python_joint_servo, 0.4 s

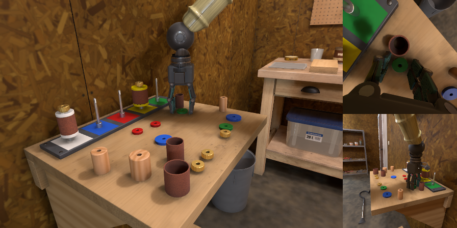R joints 139 36 3 96 -42 -46 97, 741 -507 900, 1 0 -100, -100 -1 -1, 53. Torso joints 603. Base. Camera 631 208 1165, 19 -91 -37, -98 -19 -4
arm.servo_j([2.427, 0.632, 0.044, 1.668, -0.726, -0.802, 1.701])
arm.gripper.move(0.053)
torso.move(0.603)
base.move(0.000, 0.000, 0.000)

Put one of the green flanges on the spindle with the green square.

arm.servo_j([2.427, 0.632, 0.043, 1.670, -0.725, -0.800, 1.700])
arm.gripper.move(0.029)
